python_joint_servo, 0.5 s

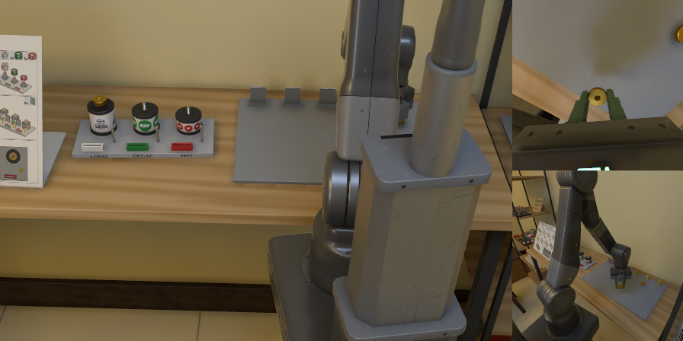R joints 13 29 116 0 35 -44, 369 -136 74, 0 0 -100, 53 -85 0, 29. Torso joints 442. Base. Camera -807 298 975, 77 -12 -62, -14 -99 1
arm.servo_j([0.219, 0.511, 2.025, 0.000, 0.603, -0.773])
arm.gripper.move(0.029)
torso.move(0.442)
base.move(0.000, 0.000, 0.000)

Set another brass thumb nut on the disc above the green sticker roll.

arm.servo_j([-0.147, 0.464, 1.935, 0.000, 0.740, -0.771])
arm.gripper.move(0.000)
